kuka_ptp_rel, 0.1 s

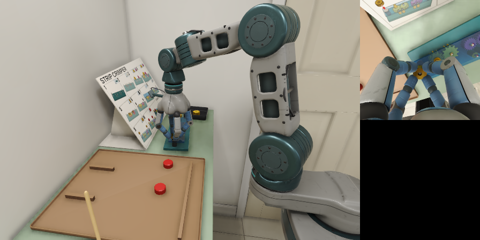R joints 0 31 9 106 0 65 125, 525 -183 865, 0 0 -100, -91 -41 0, 21, tips 0 -20 156, 20 0 156, 0 20 156, -20 0 156. Torso joints 448. Base. Camera 377 440 1232, 18 -88 -44, -98 -20 0

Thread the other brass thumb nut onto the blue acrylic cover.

PTP_REL {A1 0.79, A2 -1.07, A3 -0.23, A4 0.28, A5 -0.06, A6 -0.03, A7 -5.70}
GRIP(23.0)
SET_thumb({thumb_x 0.0, thumb_y -3.2, thumb_z 0.1})
SET_index({index_x 2.2, index_y 0.0, index_z 1.1})
SET_middle({middle_x 0.0, middle_y 1.1, middle_z 0.0})
SET_ring({ring_x -3.1, ring_y 0.0, ring_z 0.1})
